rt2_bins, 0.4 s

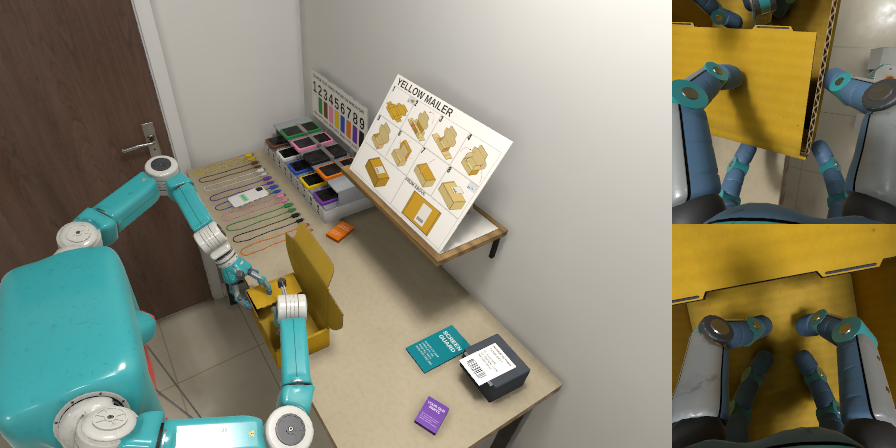R 482 -6 873, 10 51 -86, 59 -72 -36, 31, tips 0 -22 123, 22 0 123, 0 22 124, -22 0 123. L 425 93 908, 33 -45 -83, -67 -73 13, 78, tips 0 46 123, 49 0 123, 0 -45 123, -45 0 123. Base. Camera 242 -761 1900, 35 67 -65, 89 -46 0

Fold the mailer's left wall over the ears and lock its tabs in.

0 128 128 128 128 128 128 183 128 128 128 128 128 128 128 128 128 128 128 128 128 130 121 148 119 132 134 128 122 127 124 128 127 128 136 127 136 128 127 128 128 128
